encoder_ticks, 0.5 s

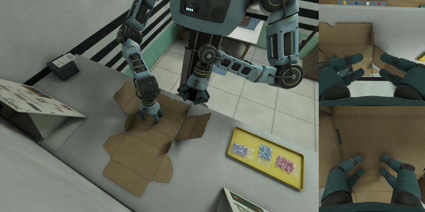R joints 47 11 -63 72 46 -90 -41, 488 -41 18, 0 0 -100, -3 100 0, 40, tips 19 -28 131, 19 28 131, -19 28 131, -19 -28 131. L joints 26 38 -64 133 17 -98 -18, 366 99 86, 42 1 -91, -2 100 0, 30, tips 19 23 109, 19 -24 109, -19 -24 109, -19 23 109. Torso joints 792. Base. Camera 793 179 653, -50 -28 -82, -48 88 -1
2588,2175,1334,2871,2569,1021,1579,40,19,-28,131,19,28,131,-19,28,131,-19,-28,131,2349,2479,1316,3558,2239,931,1847,30,19,23,109,19,-24,109,-19,-24,109,-19,23,109,792,0,0,2048

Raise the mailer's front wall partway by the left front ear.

2584,2168,1328,2850,2564,1032,1575,42,19,-28,131,19,31,132,-19,32,131,-19,-31,131,2326,2481,1291,3508,2203,993,1851,30,19,23,109,19,-23,109,-19,-24,109,-19,23,109,791,0,0,2048
